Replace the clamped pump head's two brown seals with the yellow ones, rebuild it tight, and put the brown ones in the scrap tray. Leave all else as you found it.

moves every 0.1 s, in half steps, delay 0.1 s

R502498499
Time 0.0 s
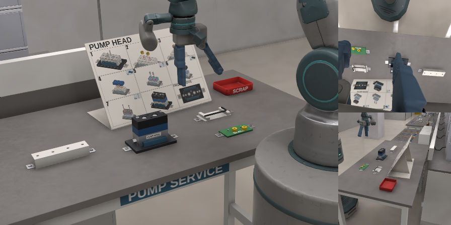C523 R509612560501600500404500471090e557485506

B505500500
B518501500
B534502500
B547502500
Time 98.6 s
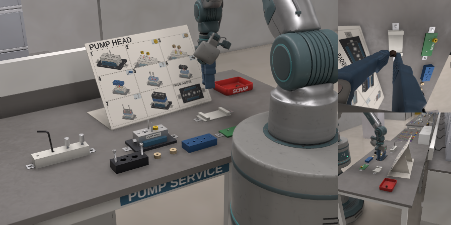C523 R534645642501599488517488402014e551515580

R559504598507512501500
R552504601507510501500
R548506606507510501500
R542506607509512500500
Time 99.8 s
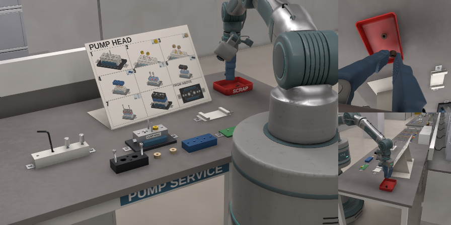C523 R556656691497600499498499400014e565556603

hold
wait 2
R498498496
R495496496
hold
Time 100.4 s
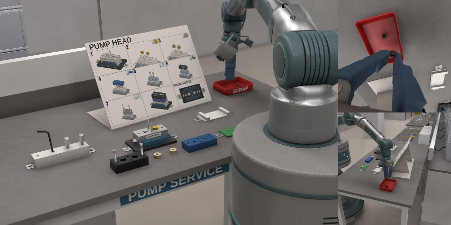C523 R556656691497600499498499400014e565556603

R497496495
hold
hold
hold
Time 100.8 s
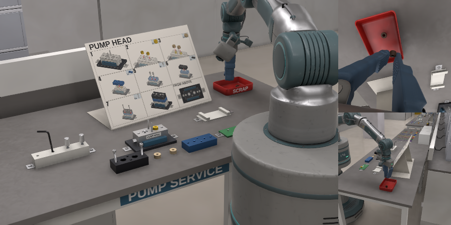C523 R556656691497600499498499400014e565556602

R497514506
R495532512
R495548512
R496546509
R497534504
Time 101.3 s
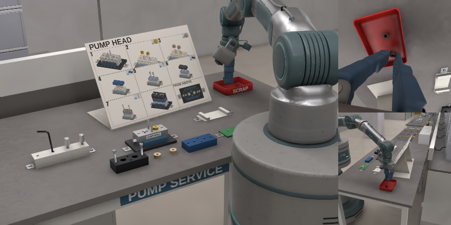C523 R555662693497600498498498400014e564564604

R499520498502500499511
hold
hold
hold
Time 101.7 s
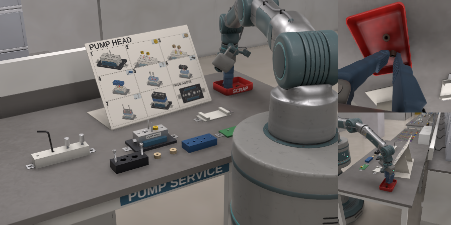C523 R555668694498600499498499400014e564570605

hold
hold
R499494494
R499486494
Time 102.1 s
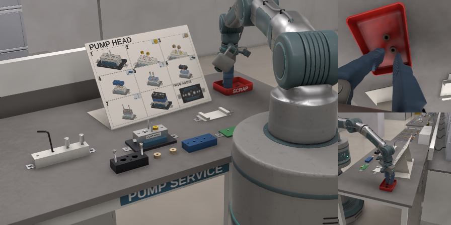C523 R555667694498600499498499400025e564569605

R499466494
R498450492500502500500
R499440480498508501500
R499446462495514503511
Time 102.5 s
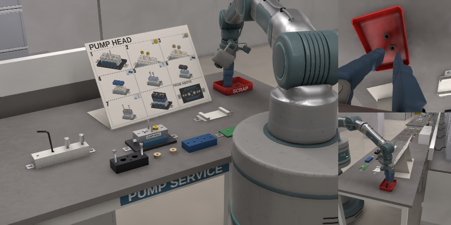C523 R555662693498600499497499400025e564564604

R501462432493524504500
R500480401491532505500
R500490383491536505500
R498494379491538505500
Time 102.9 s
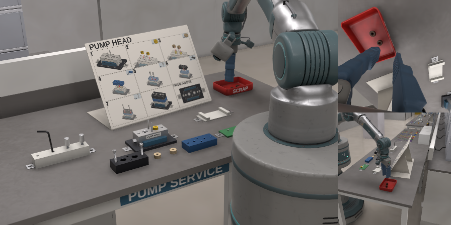C523 R555655681495600496482495402036e565545599

R499498381489538506500
R499498381488538506500
R501498380488536506500
R501498380488536504500
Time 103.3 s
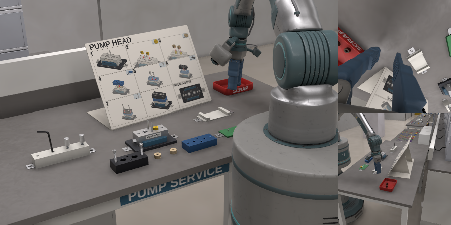C523 R555654658490599492457488410036e566527591

R499498381488536504500
R498496382489538506500
R499498381489538506500
R500498383489536506500
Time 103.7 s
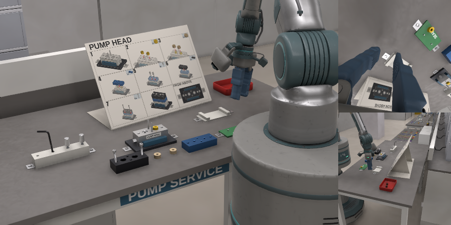C523 R555654634484598489436481425036e568515582

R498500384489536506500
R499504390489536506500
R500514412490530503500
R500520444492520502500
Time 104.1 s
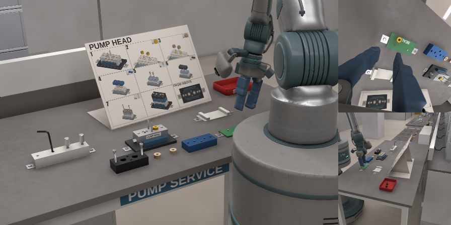C523 R555655611477597487420474446036e571507575

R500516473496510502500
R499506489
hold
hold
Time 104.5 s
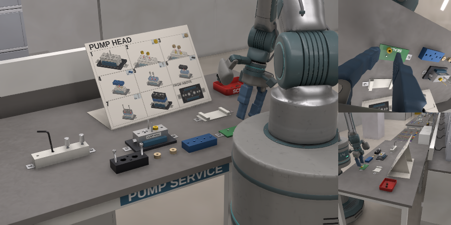C523 R555658603475596487415472455036e571507576

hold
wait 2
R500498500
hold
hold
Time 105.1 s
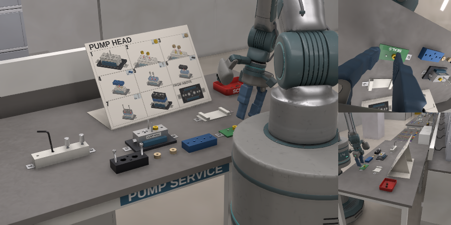C523 R555658604475596487416472454036e571507576

hold
R498498496500482500500
R495498496500462500500
R493500495500438500500
R490500494499422498500
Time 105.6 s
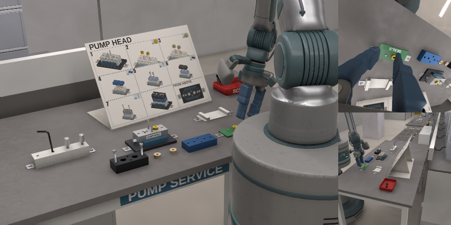C523 R554658603477596484422472445036e571508576

R492498493499412498500
R492498493500410500500
R492498493500408500500
R493498495502410499500
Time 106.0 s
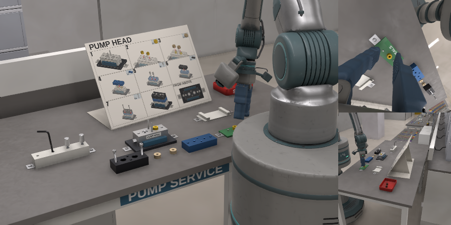C523 R553658603489596473465471411036e564510578

R491498496501412497500
R494498497499416498500
R494498497499430498500
R496498497500450500500
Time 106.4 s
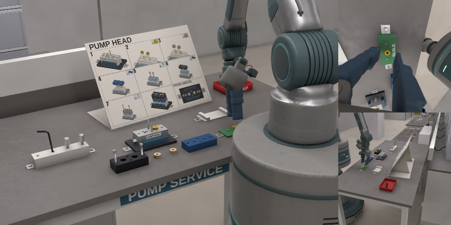C523 R551658602507596472524472407036e556511577

R499498498500474500500
R500498500500490500500
hold
hold
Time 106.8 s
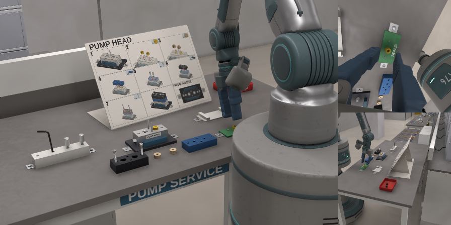C523 R551658602513596475546471416036e553511576

hold
hold
hold
R503496496
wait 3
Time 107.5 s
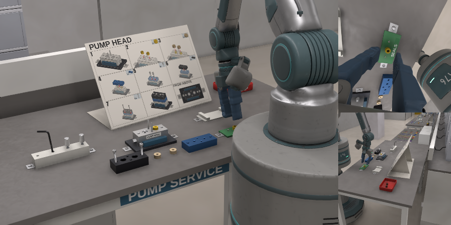C523 R551658602513596475545471416036e553511576

R498526496502500499485
R497548495
R497550495500500500500
R499530498
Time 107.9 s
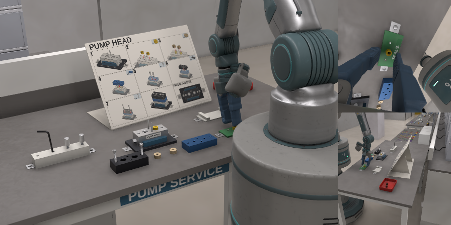C523 R551664601514596475545471416028e552514579

R500518500
R498514501
R499508503
hold
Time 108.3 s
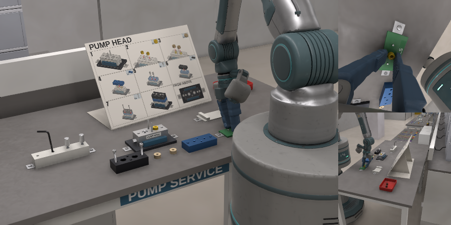C523 R550668602513596475545472415018e551518582

R501506497500500500490
hold
hold
hold
hold
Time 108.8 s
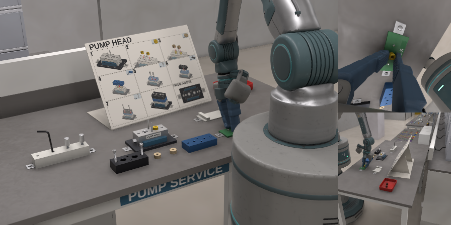C523 R550668602513596475545472415014e551518582

hold
R503478496
R500450496
R493414495
R479400490
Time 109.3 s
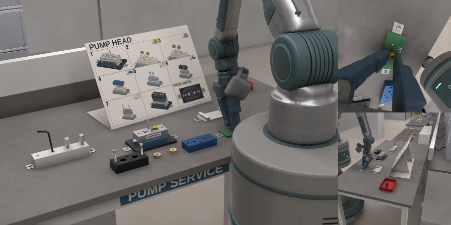C523 R550664602513596475545472415014e552515579

R449414484
R419442474
R397470470
R387484468
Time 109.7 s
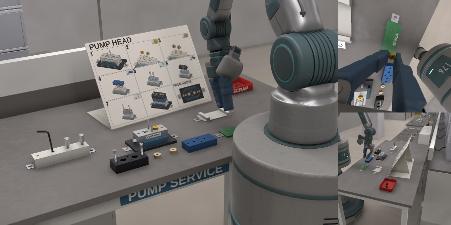C523 R541648599514596476545472415014e549504568

R383492466
R383492466
R383492466
R384492468
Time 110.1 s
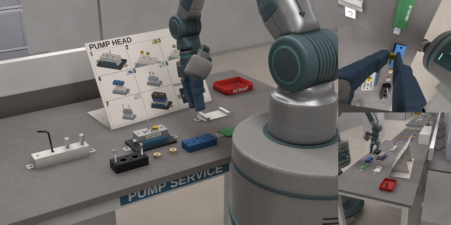C523 R518646593515596476545472415014e537505562

R384492468
R386492467
R389500467
R398512472
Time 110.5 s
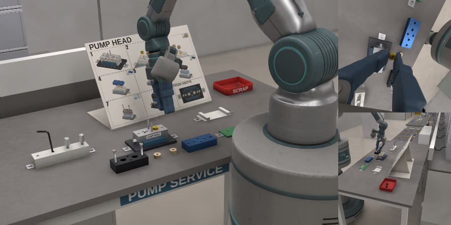C523 R495644587515596476545472415014e525508557

R429530480
R460540489
R488530495
hold
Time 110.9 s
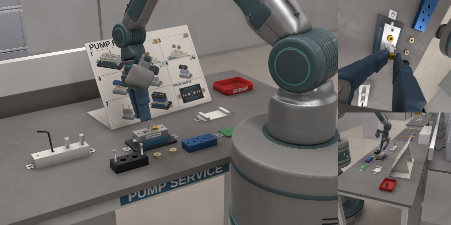C523 R479649583515596475545471415014e516514557

hold
hold
hold
hold
R502498499
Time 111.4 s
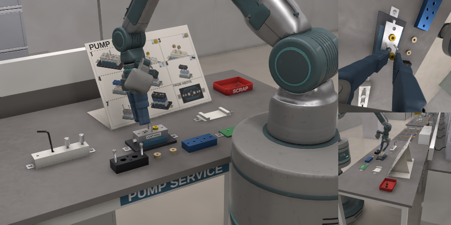C523 R479651583514596475545472415014e515515557

R503498501
hold
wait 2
R504516498
R504534498
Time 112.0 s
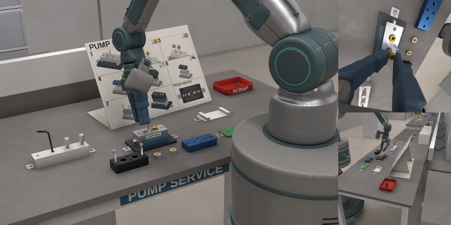C523 R479651583514596475545472415014e515516557

R502536499498500501500
R502520499
R504510498
R504506498
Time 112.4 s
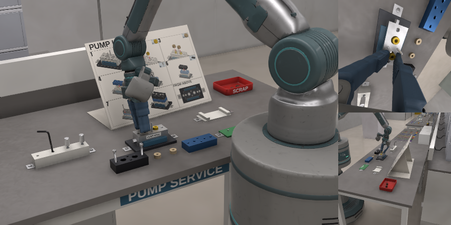C523 R479658583514596474545471416014e513520559

hold
hold
hold
R502498499500500500510
R502498499500500500507
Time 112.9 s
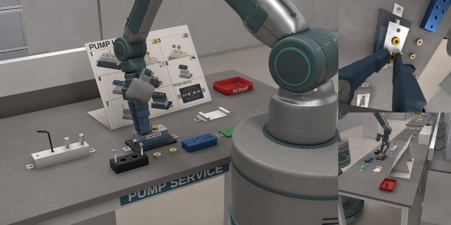C523 R479659583513596475545471416014e513520560

hold
hold
R502500499
R503492496
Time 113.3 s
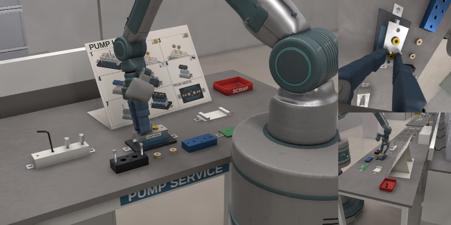C523 R479658583514596475545471416020e513520560

R504484495500500500517
R504472495
R503460496
R502460499
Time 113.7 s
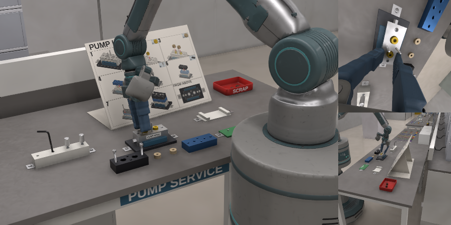C523 R479656583514596475545471416035e514518559

R502466499
R504480498
hold
hold
